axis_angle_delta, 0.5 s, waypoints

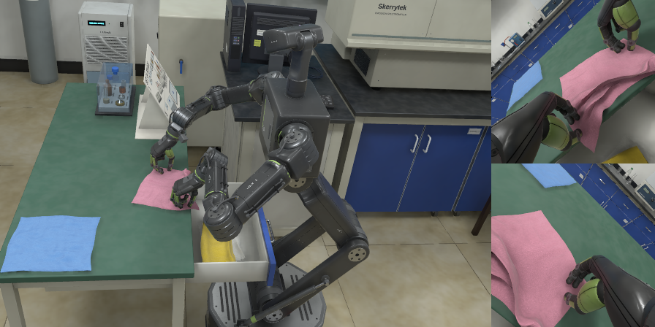R 442 -148 817, -18 -1 -98, 98 13 -18, 14, tips 15 32 124, 24 61 125, 6 61 125, -10 40 66, -22 39 59. L 369 66 816, -4 -1 -100, -99 11 4, 14, tips 15 -32 124, 24 -61 126, 7 -61 125, -10 -40 66, -21 -39 59. Base. Camera 423 1470 1918, -15 -82 -55, -99 12 9

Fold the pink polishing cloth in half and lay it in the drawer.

right position: 1.8 0.2 -0.3; rotation: -0.71 0.67 -0.21 0.1; gripper: 1.4; thumb: 0.0 0.0 0.0; index: -0.1 0.1 0.0; middle: 0.0 0.0 0.0; ring: 0.0 0.0 0.0; little: 0.0 0.0 0.0
left position: 0.0 0.1 -0.2; rotation: 0.67 0.73 0.11 0.3; gripper: 1.5; thumb: 0.0 0.0 0.0; index: 0.0 -0.1 0.0; middle: 0.0 0.0 0.0; ring: 0.0 0.0 0.0; little: 0.0 0.0 0.0
base: 0.0 0.0 0.0
